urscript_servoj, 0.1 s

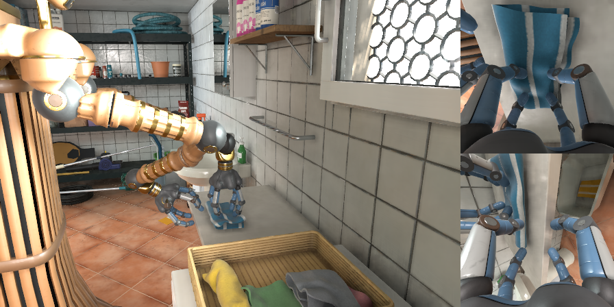R joints 0 75 -134 121 18 -106 8, 495 49 18, 80 -4 -60, -39 72 -57, 80, tips 0 -50 179, 50 0 179, 0 50 179, -49 0 179. L joints 22 68 -95 97 67 -88 -64, 612 -40 45, 0 0 -100, 78 63 0, 64, tips 0 42 179, 42 0 179, 0 -41 178, -41 0 179. Torso joints 359. Base. Camera 252 -1242 611, 29 92 -25, 95 -30 -1
servoj([-0.0038, 1.3156, -2.3371, 2.1176, 0.3182, -1.8566, 0.1312]) # right
rq_move(151) # right
set_thumb([0.000, -0.050, 0.179]) # right
set_index([0.050, 0.000, 0.179]) # right
set_middle([0.000, 0.050, 0.179]) # right
set_ring([-0.049, 0.000, 0.179]) # right
servoj([0.3753, 1.1821, -1.6666, 1.6961, 1.1709, -1.5272, -1.1107]) # left
rq_move(172) # left
set_thumb([0.000, 0.042, 0.179]) # left
set_index([0.042, 0.000, 0.179]) # left
set_middle([0.000, -0.041, 0.178]) # left
set_ring([-0.041, 0.000, 0.179]) # left
set_torso([0.359])
set_base([0.000, 0.000, 0.0000])

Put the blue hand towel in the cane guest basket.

set_index([0.049, 0.000, 0.179]) # right
servoj([0.3760, 1.1733, -1.6740, 1.6884, 1.1610, -1.5189, -1.1147]) # left
set_index([0.041, 0.000, 0.179]) # left
set_base([0.000, 0.000, -0.0001])
